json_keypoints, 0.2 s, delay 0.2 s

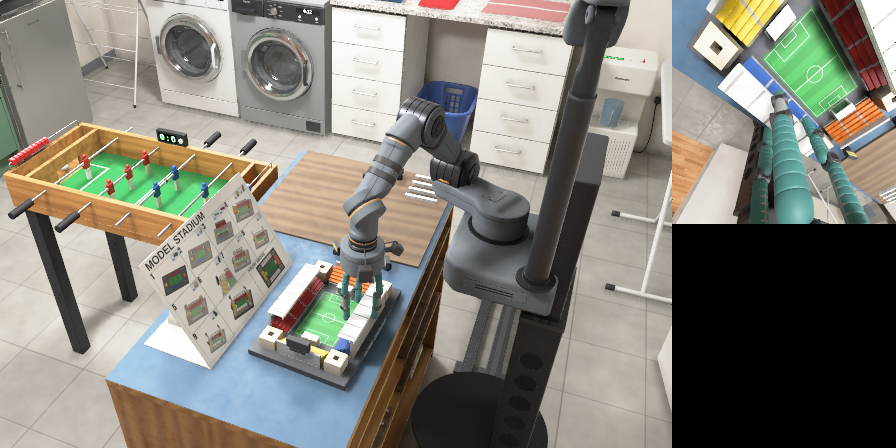R 312 317 87, 0 0 -100, 100 -4 0, 60. Base. Camera -68 1370 1173, 31 -74 -60, -92 -39 1
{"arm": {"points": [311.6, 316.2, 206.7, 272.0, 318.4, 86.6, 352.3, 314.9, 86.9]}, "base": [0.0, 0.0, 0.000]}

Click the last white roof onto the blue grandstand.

{"arm": {"points": [311.6, 316.0, 202.0, 276.7, 318.2, 81.9, 347.5, 315.0, 82.1]}, "base": [0.0, -0.2, 0.000]}
